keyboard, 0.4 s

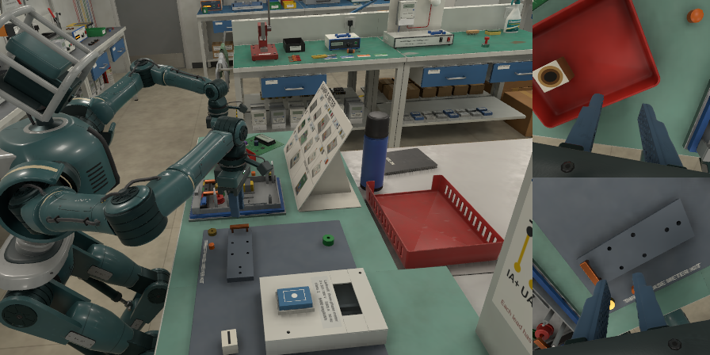R -98 569 827, -1 100 0, -24 0 -97, 25. L -185 625 1297, 0 100 0, 0 0 -100, 38. Base. Camera 710, -2 51 86, 100 5 0

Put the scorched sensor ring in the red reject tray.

L> d1 f3 s78 e32
